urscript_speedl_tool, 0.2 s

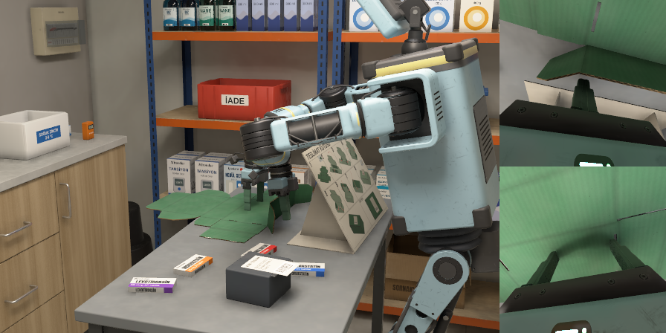R 9 626 2039, -2 100 1, 39 0 92, 96. L 104 603 1824, 13 99 -11, 41 5 91, 0. Base. Camera 641, 0 24 97, 100 1 0

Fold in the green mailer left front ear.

speedl(in_tool([0.000, 0.000, 0.000, 0.00, 0.00, 0.00]), a=5) # right
rq_move(32) # right
speedl(in_tool([0.057, -0.143, 0.046, 0.44, -0.02, -0.02]), a=5) # left
rq_move(255) # left
set_base([0.000, 0.000, 0.00])
